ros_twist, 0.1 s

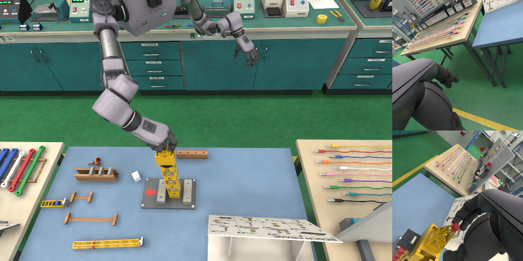R 653 -414 1148, 2 0 -100, 73 68 1, 43, tips 15 18 124, 23 76 126, 5 76 125, -11 41 61, -27 38 55. L 396 329 969, 0 0 -100, -100 0 0, 96, tips 15 12 123, 26 -105 124, 5 -106 125, -16 -106 122, -40 -102 103. Base. Camera 1083 -616 1802, -48 40 -79, 68 74 -4

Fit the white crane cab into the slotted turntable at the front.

right_twist: {linear: {x: 0.006, y: -0.151, z: -0.066}, angular: {x: -0.20, y: -0.11, z: -0.60}}
right_gripper: {position: 0.047}
right_thumb: {thumb_x: 0.000, thumb_y: 0.000, thumb_z: 0.000}
right_index: {index_x: 0.000, index_y: 0.000, index_z: 0.000}
right_middle: {middle_x: 0.000, middle_y: 0.000, middle_z: 0.000}
right_ring: {ring_x: 0.001, ring_y: -0.004, ring_z: 0.009}
right_little: {little_x: 0.000, little_y: 0.000, little_z: 0.000}
left_twist: {linear: {x: 0.000, y: 0.000, z: 0.000}, angular: {x: 0.00, y: 0.00, z: 0.00}}
left_gripper: {position: 0.096}
left_thumb: {thumb_x: 0.000, thumb_y: 0.000, thumb_z: 0.000}
left_index: {index_x: 0.000, index_y: 0.000, index_z: 0.000}
left_middle: {middle_x: 0.000, middle_y: 0.000, middle_z: 0.000}
left_ring: {ring_x: 0.000, ring_y: 0.000, ring_z: 0.000}
left_little: {little_x: 0.000, little_y: 0.000, little_z: 0.000}
cmd_vel: {linear: {x: 0.000, y: 0.000}, angular: {z: 0.00}}
